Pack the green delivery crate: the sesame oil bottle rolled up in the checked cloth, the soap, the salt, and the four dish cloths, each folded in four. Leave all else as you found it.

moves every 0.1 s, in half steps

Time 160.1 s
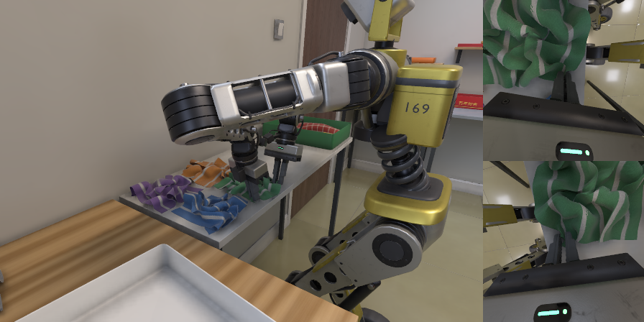C521 R532606466485596478417500555009e572534540 L512606441520596517564500424002e482529366

R494506505 L496506504
hold
hold
hold
R500496506 L496496501500498500500
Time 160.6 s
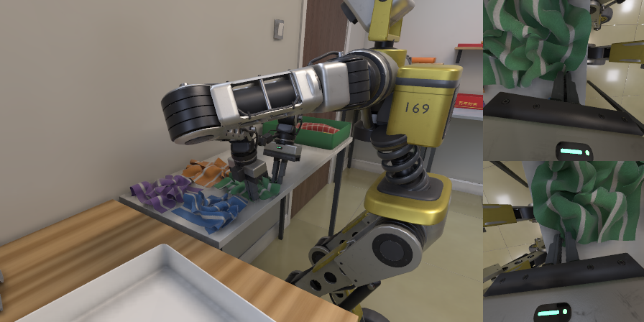C521 R531606467485596478417500555009e572534540 L512606441520596517564500424002e482529367

R499484511 L493486501500496500500
R502468517 L493468504500494500500
R504456520 L493456504500492500500
R506450524499500499500 L490450506499492501500
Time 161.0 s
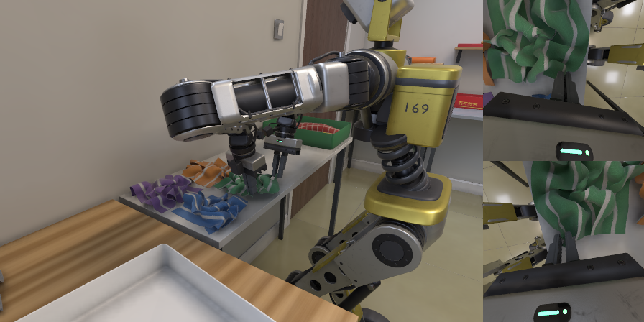C521 R531600470485597478417500556009e574530543 L510600442519597518568500426002e482527365

R506446527 L491448508499492501500
R505442530501500499500 L492442512499492501500
R507436532501502499500 L493436517499492501500
R506432537503502497500 L497432521497492500500
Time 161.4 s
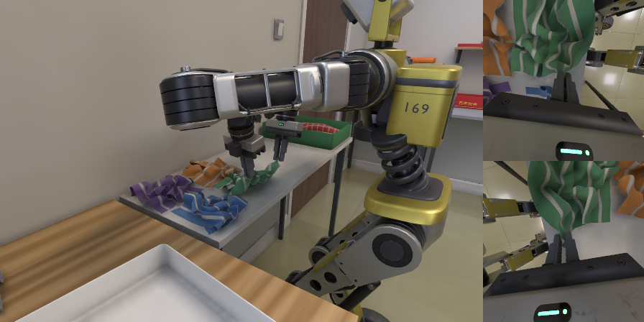C521 R533587476486597479417500556009e580522547 L508587444517597518572500431002e482523365

R509430540503502497500e515476511 L500432527497494500500e489468526
R510432542501502499500e540452518 L503432530499494501500
R513434545501504499500e542450517 L505432530499494501500
R514436543e547458517 L509436532499494501500
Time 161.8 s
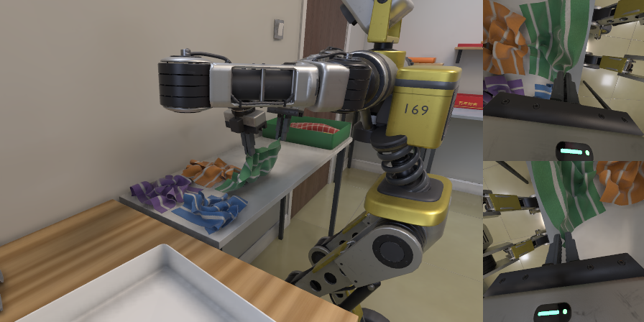C521 R535574484487597480418500558009e588513551 L509574450516597517575500434002e479516372

R519442542e549472516 L511442533499494501500
R523450544501500499500 L518450532499494501500
R527454545 L521452532499496501500
R530458548 L525458537499496501500
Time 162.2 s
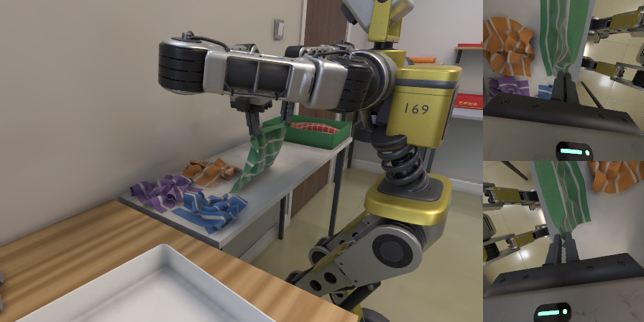C521 R540561494487597482419500558009e599508554 L512561457514598517578500437002e478510381

R531460550501500499500 L529460541500496500500
R535462552 L534462547500496500500
R538462555501500499500 L537462550500496500500
R541466558 L541466555499496501500
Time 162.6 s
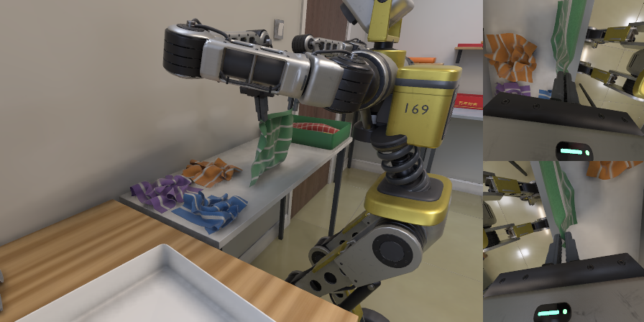C521 R546553504487598482419500558009e613507556 L518553466513598517579500439002e477504395

R540468560501500499500 L543468558500496500500e514462576
R545472562 L546472561500496500500e518466578
R546474561 L546474561e521474575
R538482552 L538482552
